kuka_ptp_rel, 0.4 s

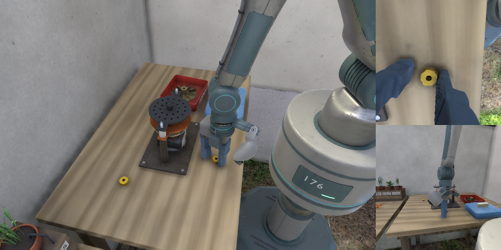R joints 53 31 135 7 17 -57, 256 -286 14, 0 6 -100, 5 100 6, 38. Torso joints 163. Base. Camera 711 -124 620, -61 -38 -69, -52 85 0

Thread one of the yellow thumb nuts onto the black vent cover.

PTP_REL {A1 0.04, A2 0.52, A3 -0.24, A4 0.11, A5 -0.28, A6 -0.16}
